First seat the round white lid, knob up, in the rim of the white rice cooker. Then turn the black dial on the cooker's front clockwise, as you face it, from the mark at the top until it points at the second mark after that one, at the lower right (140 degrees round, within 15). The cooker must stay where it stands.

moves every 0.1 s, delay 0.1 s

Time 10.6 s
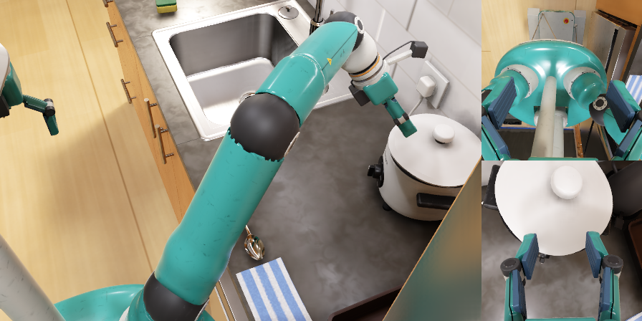C550 R577673421563575482509470405054e508620368 L413641380500600500593500538096e378610324

R473517505475495488500
R476522505475494488500
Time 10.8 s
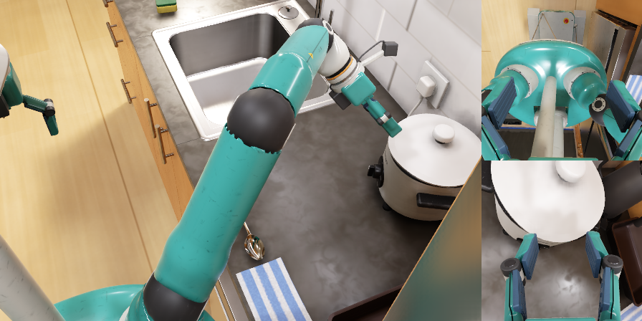C550 R571676422570565471509452413054e506621372 L413641380500600500593500538096e378610324

R480525504476494489500
R484528503476495489500
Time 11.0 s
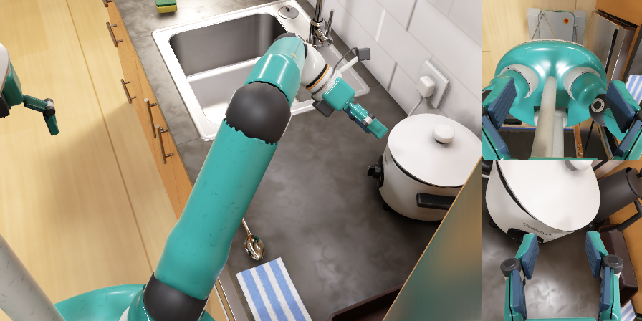C550 R565681424577552464508436424054e506624377 L413641380500600500593500538096e378610324

R488530503476495489500
R492533503476494489500
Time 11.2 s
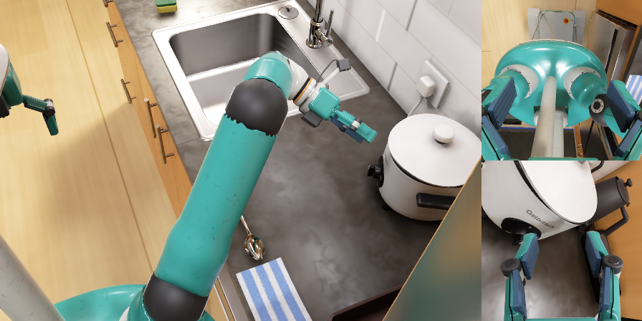C550 R562690424584535458503420441054e505631388 L413641380500600500593500538096e378610324

R496535501476494489500
R499535500481496492500
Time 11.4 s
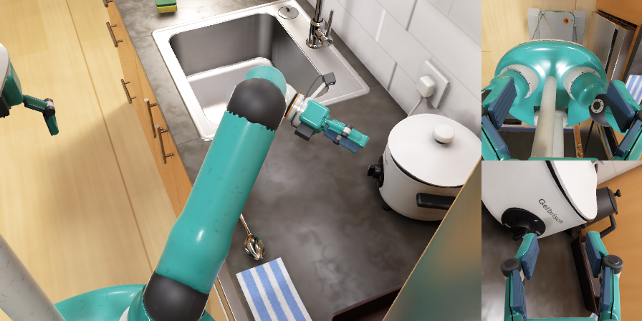C550 R561695425587523457500412452054e506635392 L413641380500600500593500538096e378610324

R502533500489498495500
R504526499495499497500
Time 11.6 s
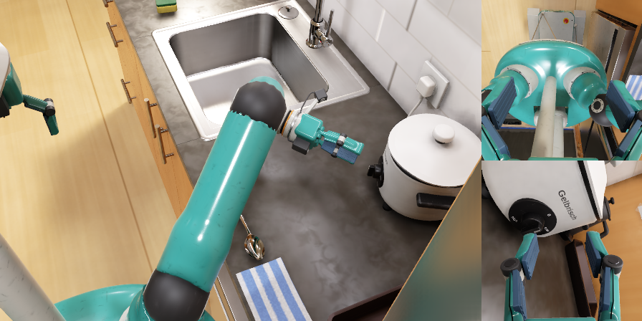C550 R561703425589513457496407464054e507642399 L413641380500600500593500538096e378610324

R504518499
R502509499
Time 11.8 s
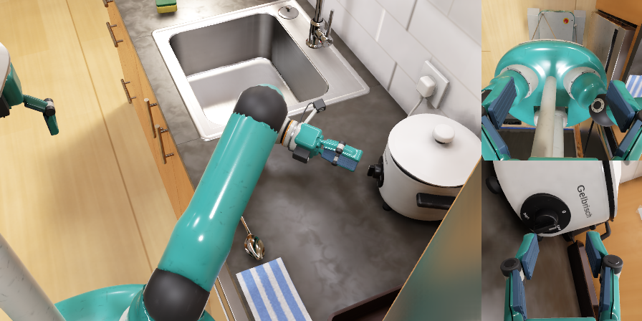C550 R562709425590510457494406467054e508648402 L413641380500600500593500538096e378610324

R500503499
hold
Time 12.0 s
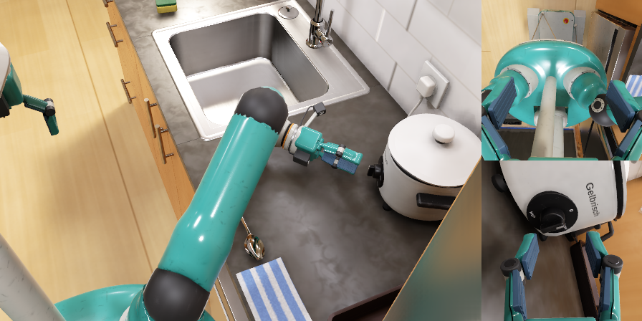C550 R562711425590510457494406467054e508650403 L413641380500600500593500538096e378610324

hold
R506503498500500501492
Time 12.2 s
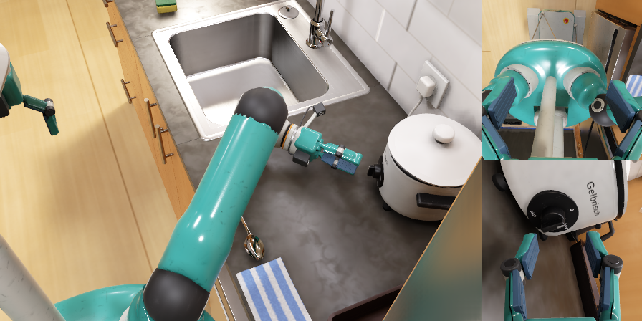C550 R562711425590510457495406466054e508650403 L413641380500600500593500538096e378610324

R512507497
R515507496
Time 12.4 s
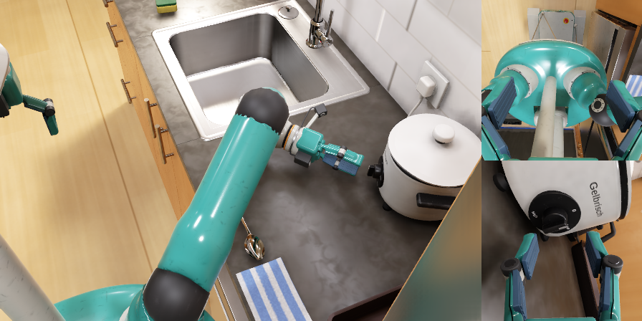C550 R563712424590511457495406467054e509650403 L413641380500600500593500538096e378610324

R515505497
R513502497
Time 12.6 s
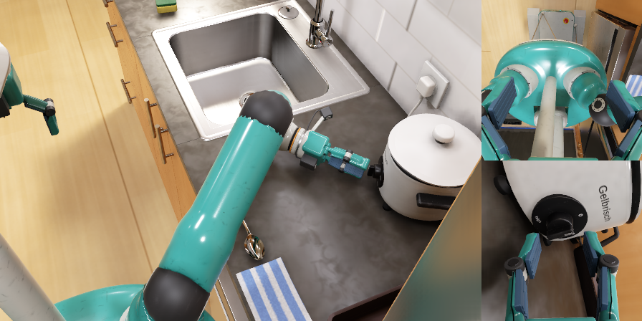C550 R568714424590511457495406467046e511652403 L413641380500600500593500538096e378610324

R511500498501499500500
R509499499
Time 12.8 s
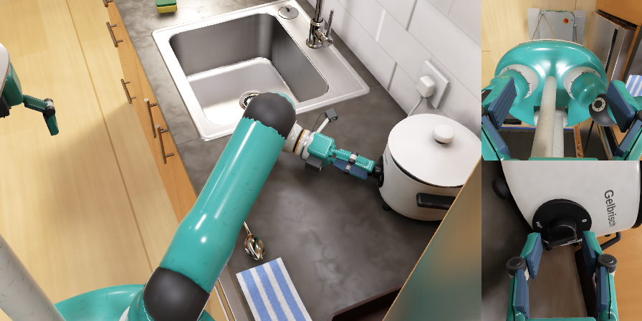C550 R569714423590511457495406467046e512652403 L413641380500600500593500538096e378610324

R506498499
hold
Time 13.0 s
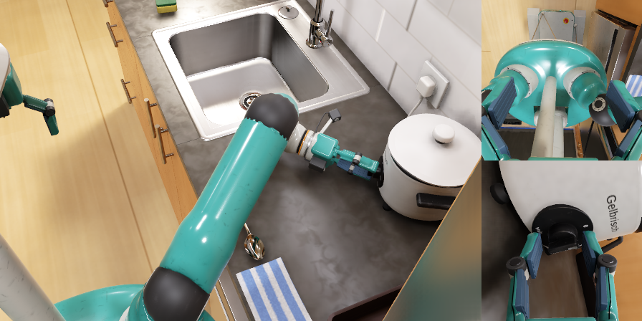C550 R571714423590511458495406466046e513652402 L413641380500600500593500538096e378610324

hold
hold
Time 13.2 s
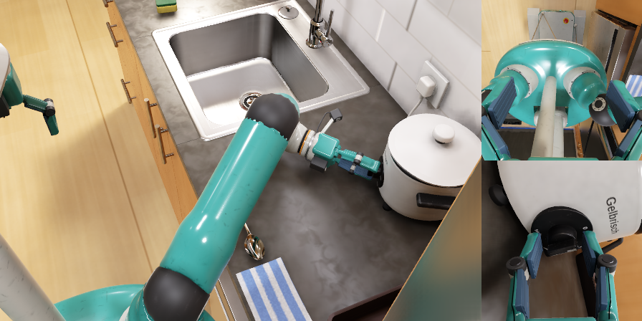C550 R572714423590511458495406466046e513652402 L413641380500600500593500538096e378610324

R500499499500500500475
hold
